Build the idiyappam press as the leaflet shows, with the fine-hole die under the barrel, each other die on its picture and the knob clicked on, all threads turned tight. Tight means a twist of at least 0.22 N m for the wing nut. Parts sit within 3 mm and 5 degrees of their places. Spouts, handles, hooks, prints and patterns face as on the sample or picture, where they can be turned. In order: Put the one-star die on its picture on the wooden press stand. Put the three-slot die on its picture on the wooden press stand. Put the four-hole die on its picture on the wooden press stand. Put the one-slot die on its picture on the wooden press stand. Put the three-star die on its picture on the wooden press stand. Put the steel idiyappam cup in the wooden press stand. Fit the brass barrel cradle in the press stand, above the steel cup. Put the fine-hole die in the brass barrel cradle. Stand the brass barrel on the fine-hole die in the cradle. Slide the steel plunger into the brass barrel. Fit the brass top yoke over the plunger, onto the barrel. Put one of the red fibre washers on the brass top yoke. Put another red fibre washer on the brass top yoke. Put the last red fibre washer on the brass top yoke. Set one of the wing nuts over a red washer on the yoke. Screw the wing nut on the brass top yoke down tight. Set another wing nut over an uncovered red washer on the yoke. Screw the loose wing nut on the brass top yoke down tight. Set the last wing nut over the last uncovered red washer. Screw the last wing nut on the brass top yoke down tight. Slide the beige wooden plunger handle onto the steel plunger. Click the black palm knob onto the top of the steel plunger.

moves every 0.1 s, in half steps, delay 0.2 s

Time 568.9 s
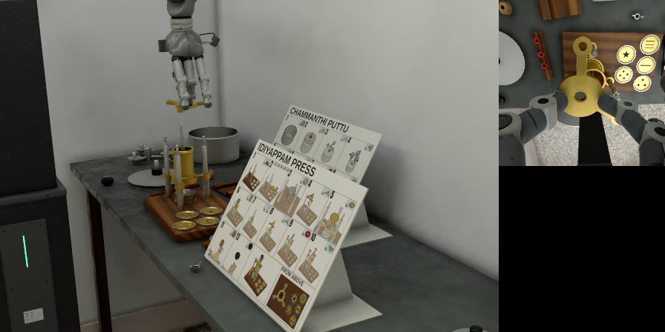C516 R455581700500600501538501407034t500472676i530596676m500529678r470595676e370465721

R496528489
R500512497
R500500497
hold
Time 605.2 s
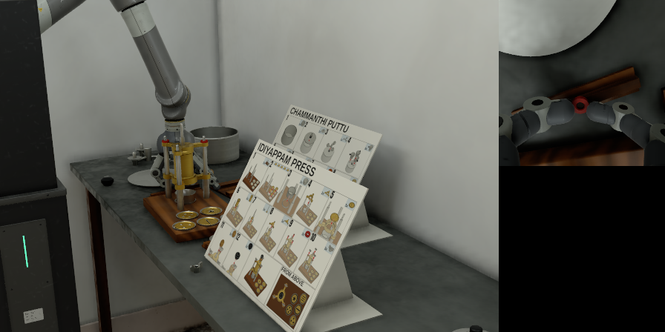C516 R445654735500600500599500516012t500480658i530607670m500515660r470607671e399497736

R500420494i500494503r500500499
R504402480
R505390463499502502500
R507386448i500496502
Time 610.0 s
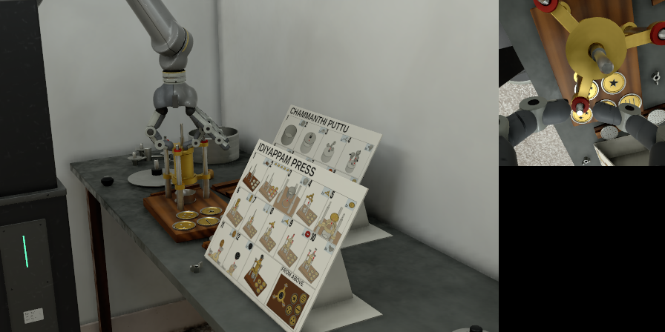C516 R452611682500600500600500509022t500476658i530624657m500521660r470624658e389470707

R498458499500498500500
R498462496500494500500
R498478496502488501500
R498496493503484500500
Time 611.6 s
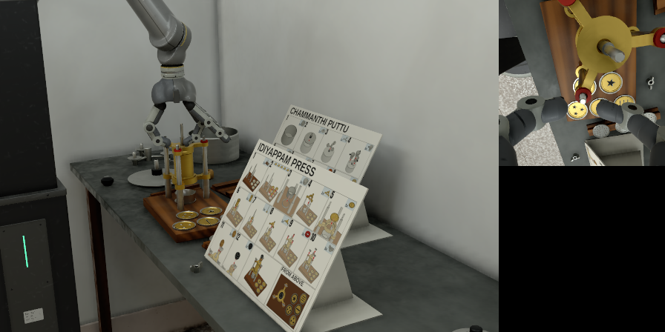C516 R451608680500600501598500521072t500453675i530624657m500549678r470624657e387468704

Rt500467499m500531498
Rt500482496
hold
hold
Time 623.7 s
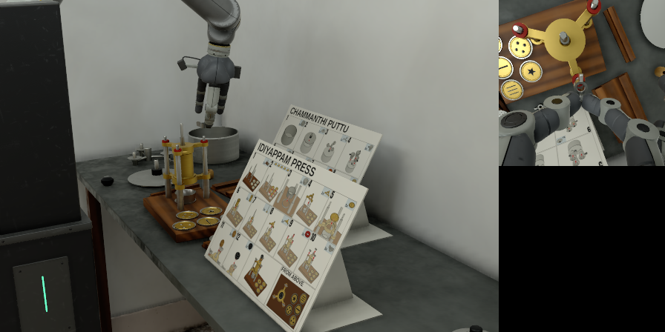C516 R472596703483598507496492600000t500487675i530594676m500509678r470603673e407473670

R500518500503500503500
R502536501506500502500
R503536500
R500526500
R498512499
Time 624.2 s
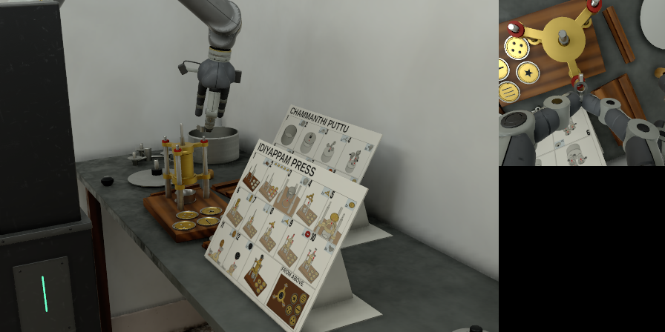C516 R472602703481598510496489599000t500487675i530594676m500509678r470603673e410475671

hold
R500500500
hold
Rt500507498m500490496r500504498
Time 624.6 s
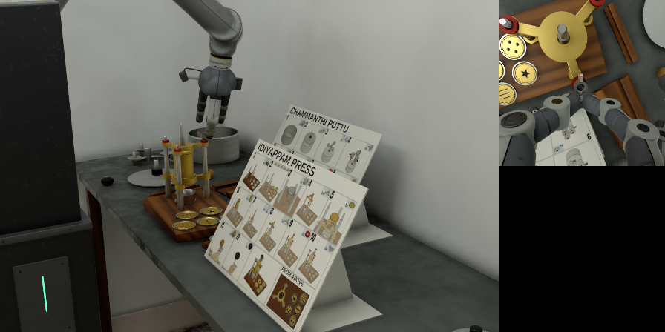C516 R472604703482598510496489599000t500487675i530594676m500509678r470603673e411476671

Rt500502499m500496499r500501499
Rt500499500m500501500r500499500
Rt500498500m500502500r500499501
Rt500497500m500503500
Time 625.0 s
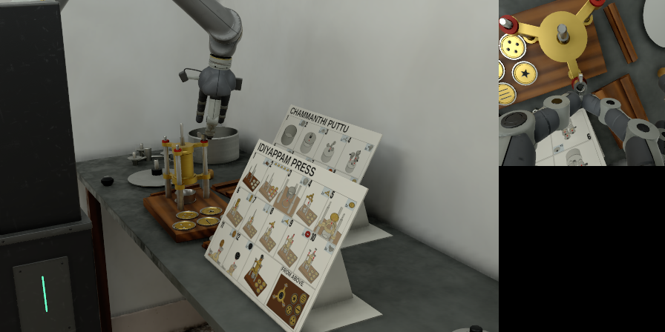C516 R472604703482598510496489599001t500486676i530594676m500510678r470603673e411476671

Rt500496499m500504499
Rt500488500i500514493m500513500r500510493
Rt500488500i500517491m500514500r500511493
Ri500521488r500510493
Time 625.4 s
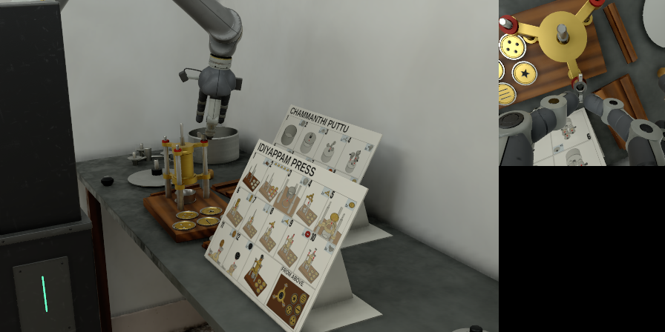C516 R472604703482598510496489599016t500479676i530601673m500518678r470608670e411476671

Ri500517488r500509493
Ri500513490
Ri500506495
Rt500499500r500505496
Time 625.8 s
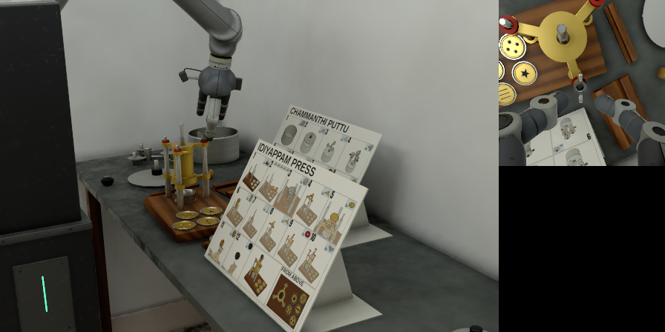C516 R472604703482598510496489599031t500472676i530619662m500526678r470616664e411476671

Ri500505496r500505496
Rr500505496
Rr500505495
Ri500502498r500504496
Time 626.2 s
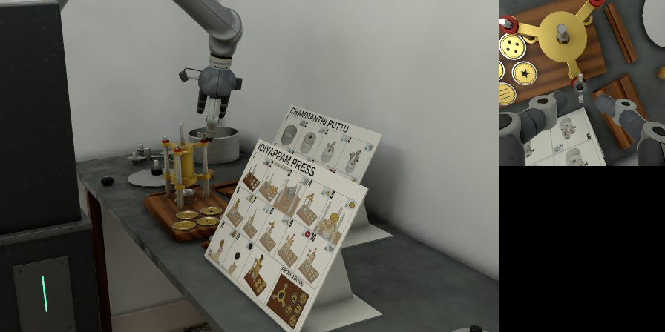C516 R472604703482598510496489599032t500471676i530623659m500526678r470621661e411476671

R497500500r500504496
R482500506
R464498512i500503497
R457498517
R462498520
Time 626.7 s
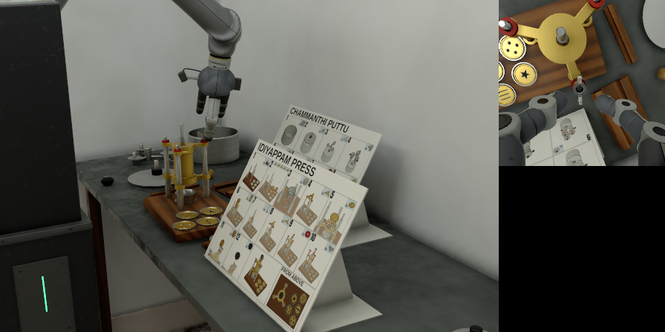C516 R469604704482598510496489599032t500471676i530623659m500526678r470621661e408474671

R477500530
R491500539
R505500541t500503499
R523500535502502501500
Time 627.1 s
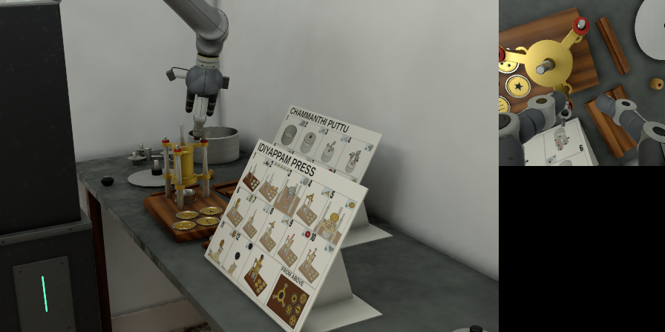C516 R463604710482598510496489599035t500468676i530623659m500526678r470621661e405473673

R541502519498514499500t500504499
R551502501497528497500t500504499e510518519
R548502483498534496500t500503500
R540502468497536495500
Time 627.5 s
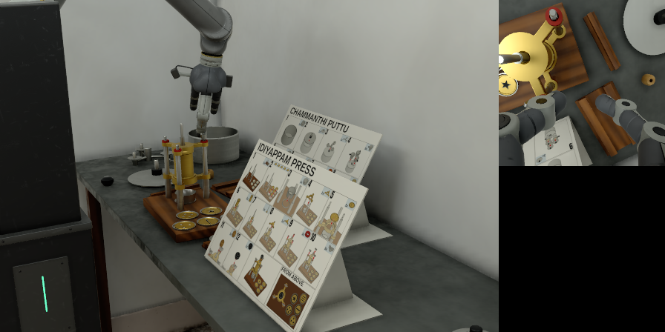C516 R469604715483598510507491599031t500472675i530623659m500526678r470621660e408477677

R523502454495538496500
R504502454494538498500t500497501
R487502463494536498500t500496501
R472502474494536498500t500495501
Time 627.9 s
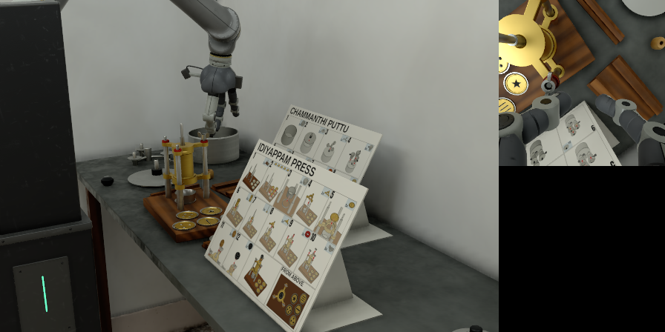C516 R475604709488599511531493595027t500476675i530623659m500526678r470621660e407477677

R465502492496536499500t500494502
R464502512496536499500t500493502
R476502529494536501500
R493502536494538501500t500497501
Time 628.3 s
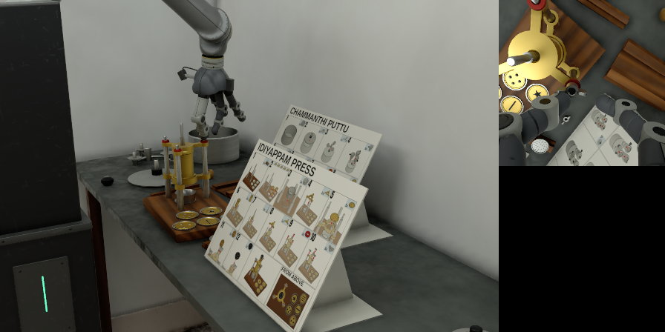C516 R470604704492599510556496583031t500472676i530623659m500526678r470621660e400473677

R513502534494538501500
R528502529494536501500t500501499
R540502515494536501500t500503499
R547502497496536499500t500505498
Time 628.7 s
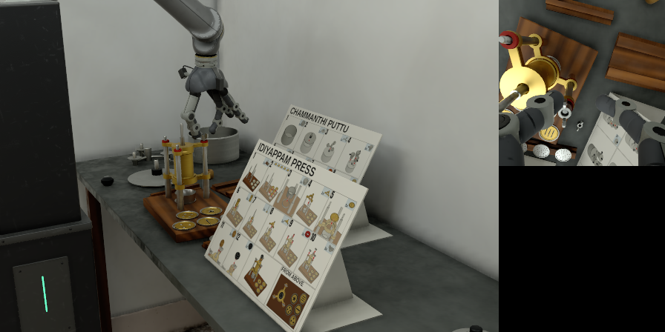C516 R469605711494600508577499564037t500466677i530623659m500526678r470621660e397478684

R543500476497536500500t500506498
R533500457496536502500t500506498
R518502447494536501500t500505499
R500502448496536502500
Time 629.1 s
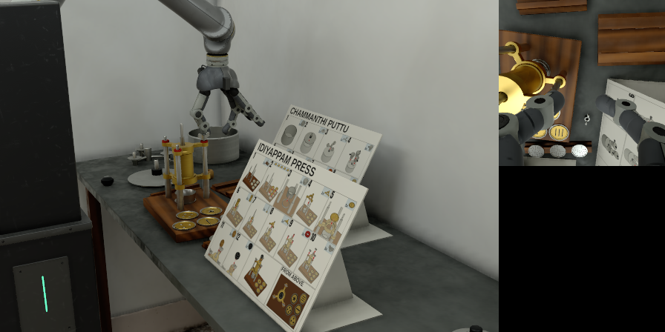C516 R479605708495600505593502537033t500470675i530623659m500526678r470621660e400482688

R477502455495534503500e482496506
R466502466495534503500e471496510
R459502490495536503500t500498501
R461502506496536505500t500496501
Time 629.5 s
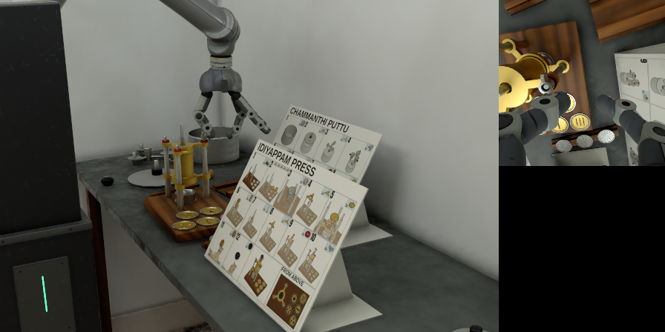C516 R477605699495600503599505514028t500475675i530623659m500526678r470621660e397482689

R472502521496536505500t500495502
R486502533496534505500t500494502
R502502541499520502500t500495502
R522504539500506500500t500497501
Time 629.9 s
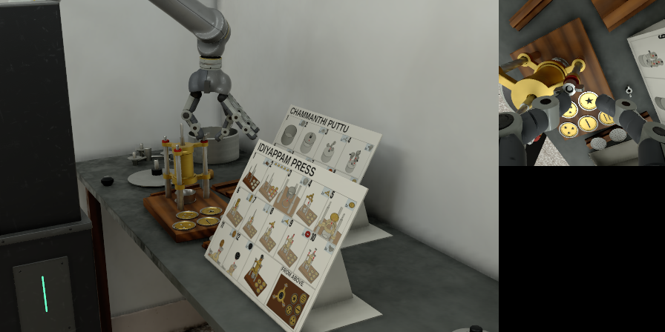C516 R470605701492600502598508482031t500472676i530623659m500526678r470621660e392483693

R536502522
R541500503
R538500485t500502499
R530500470t500504499
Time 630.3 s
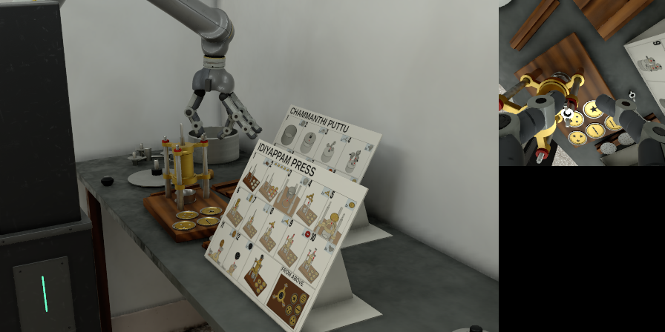C516 R475606706492600502598508480036t500467677i530623659m500526678r470621660e396488695

R512500461t500505499
R496500452t500505499
R475500461r500505496
R462500476
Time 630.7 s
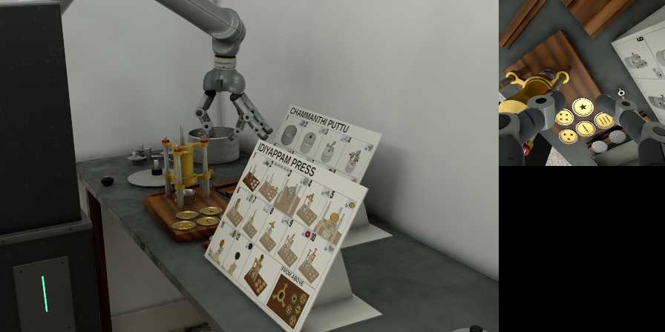C516 R479606699492600502597508479031t500472676i530623659m500526678r470621660e399487693

R459502497
R460502514t500498500r500501499
R469502528t500496500
R484500541t500495501
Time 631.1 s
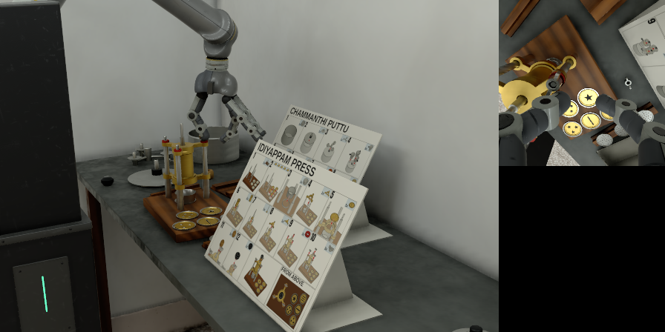C516 R473606697492600502598508479028t500475675i530623659m500526678r470625657e394483692

R503502547t500494501
R521504541t500497501
R535502524
R541500503
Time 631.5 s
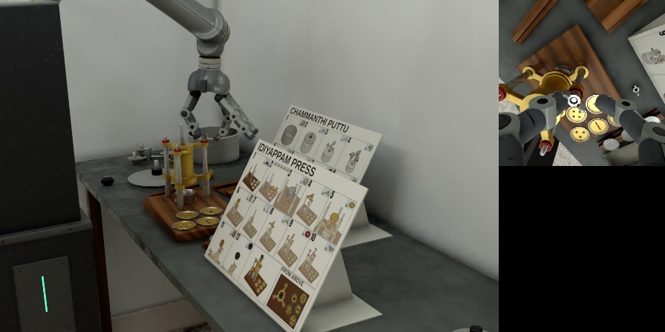C516 R472606706492600502598508480034t500469676i530623659m500526678r470625657e394486694

R537498484t500502500
R530500470t500504500e521506497
R512500461t500505499
R494502454
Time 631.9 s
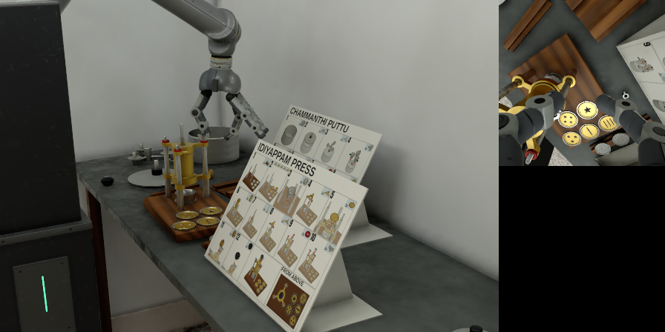C516 R479606704492600502598508480035t500468677i530623659m500526678r470625657e399489694

R476500460t500503499
R464500475
R457502495
R459502512t500498501
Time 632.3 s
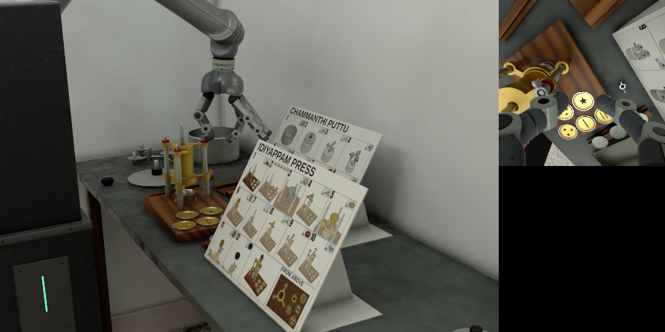C516 R477606697492600502597508479029t500474675i530623659m500526678r470625657e397485692

R469500528t500496501
R481500539t500495502
R485500534t500495502
R486502520t500496501
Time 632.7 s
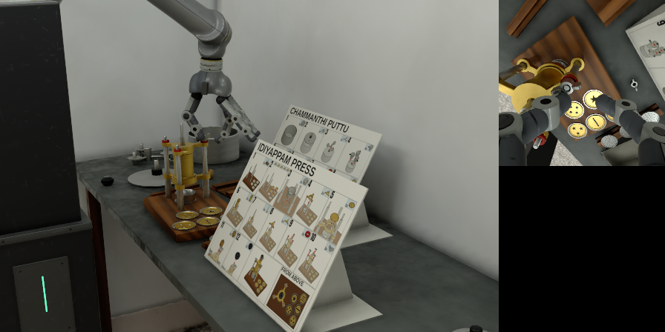C516 R470606700492600502598508480030t500473675i530623659m500526678r470625657e393484693

hold
hold
R500498500t500501499
hold
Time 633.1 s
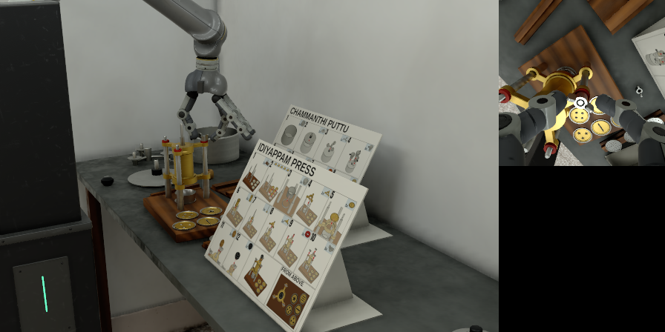C516 R468606703492600502598508480034t500469676i530623659m500526678r470625657e391483693

hold
Rt500501500
Rt500505500i500502498m500495500
hold
Rt500499500
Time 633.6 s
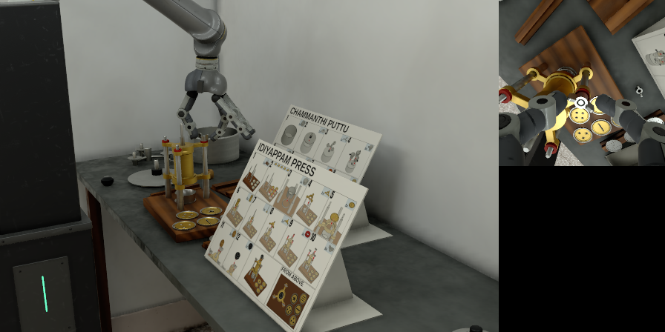C516 R468606703492600502598508480031t500471676i530622659m500526678r470625657e391483693

Rt500499500m500495500
Rt500506498m500492497r500499501
Rt500518494i500499500m500478491r500495504
Rt500520493i500494504m500477490r500493506
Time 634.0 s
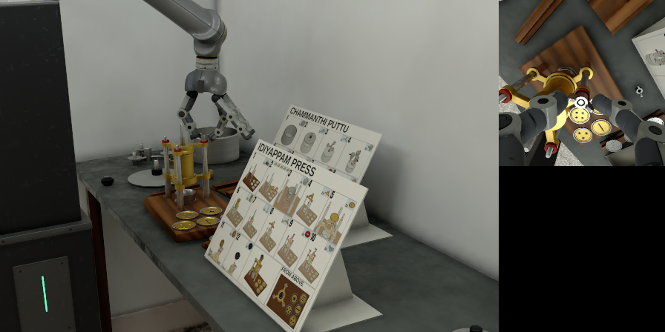C516 R468606703492600502598508480024t500472676i530621660m500520678r470625657e391483693

Rt500519493i500492506m500476489r500493506
R501500498500508500500t500518493i500494504m500476488r500492506
R500498500500524500500t500518493i500497502m500473486r500492506
R499498502500538500500t500520491m500470483r500492506
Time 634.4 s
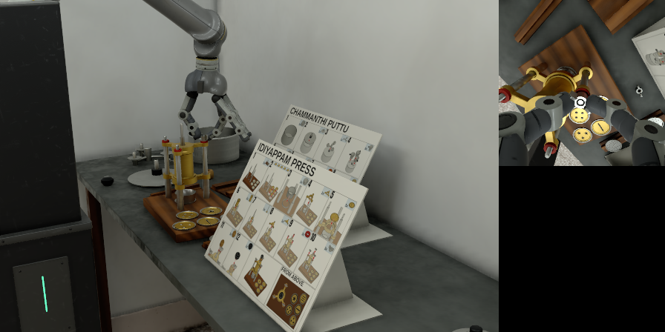C516 R468606703492600502597508476011t500480674i530607671m500514675r470615665e391483694

R500498500502548501500t500521490i500502499m500468482r500492505
R500498500502552501500t500523490m500466481r500492505
R500498500500554500500r500494504
R497498500500554500500r500493504e479520522
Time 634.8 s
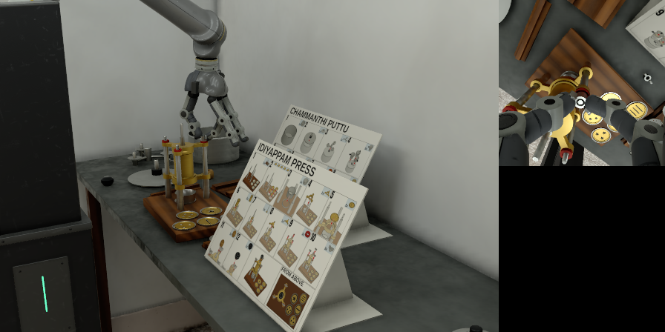C516 R468606703493600505585509448010t500480674i530606671m500513675r470607671e389485696

R499498502500554500500
R500500500499554502500r500498501
R500500500500554500500r500498501
R500500500500554500500
